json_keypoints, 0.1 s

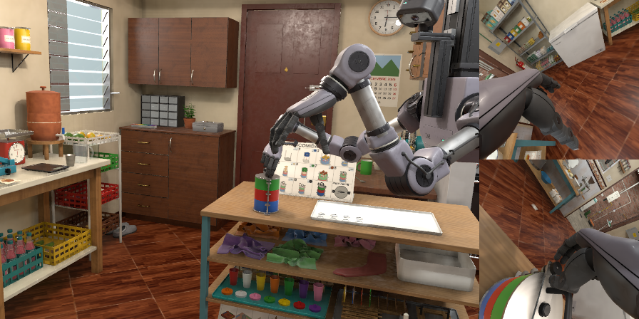R 584 -445 969, 26 -3 -97, 16 99 1, 32, tips 14 23 124, 22 70 125, 5 70 125, -11 40 66, -27 37 59. L 592 424 1214, 0 0 -100, -100 0 0, 96, tips 15 12 123, 26 -105 124, 5 -106 125, -16 -106 122, -40 -102 103. Base. Camera 742 1395 1357, -1 -98 -18, -100 1 4
{"right": {"points": [553.2, -441.1, 1084.4, 580.0, -470.7, 968.4, 588.1, -419.8, 968.7], "thumb": [14.3, 23.1, 123.8], "index": [22.5, 69.5, 125.2], "middle": [5.0, 69.9, 125.0], "ring": [-11.3, 40.2, 65.8], "little": [-27.0, 37.4, 59.5]}, "left": {"points": [592.4, 424.5, 1334.0, 534.4, 424.5, 1214.0, 650.4, 424.5, 1214.0], "thumb": [15.0, 12.0, 123.1], "index": [25.9, -105.4, 124.4], "middle": [5.0, -106.2, 125.3], "ring": [-16.1, -106.3, 121.7], "little": [-39.7, -102.0, 103.2]}, "base": [0.0, 0.0, 0.000]}

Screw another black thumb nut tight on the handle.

{"right": {"points": [553.1, -441.3, 1084.7, 580.3, -468.1, 968.6, 587.6, -422.9, 968.9], "thumb": [15.3, 27.1, 123.8], "index": [22.5, 66.0, 125.2], "middle": [5.0, 66.4, 124.9], "ring": [-11.5, 40.4, 65.6], "little": [-27.3, 37.5, 58.9]}, "left": {"points": [592.4, 424.6, 1334.1, 534.4, 424.6, 1214.1, 650.4, 424.6, 1214.1]}, "base": [0.0, 0.1, 0.000]}
